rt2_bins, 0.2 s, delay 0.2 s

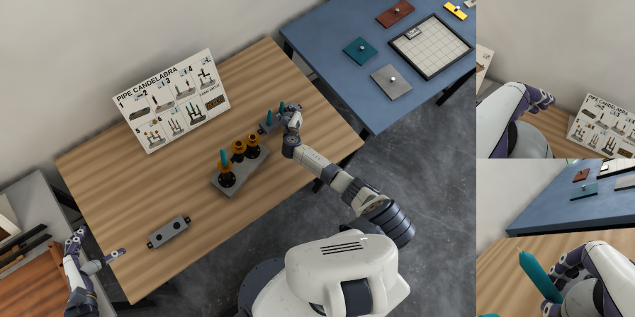R 630 -434 79, 84 0 -55, 0 -100 0, 18, tips 15 30 124, 24 63 126, 7 63 126, -10 40 66, -22 39 59. L 459 342 531, 39 -76 -52, -89 -45 0, 96, tips 15 12 123, 21 -106 124, 4 -106 125, -13 -107 122, -28 -104 102. Base. Camera 147 131 1435, 29 -20 -93, -60 -80 -2

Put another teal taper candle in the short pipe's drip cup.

0 128 128 128 128 128 128 255 129 134 126 128 125 127 128 125 127 128 128 127 128 128 127 128 128 128 128 128 128 0 128 128 128 128 128 128 128 128 128 128 128 128 128 128 128 128 128 128
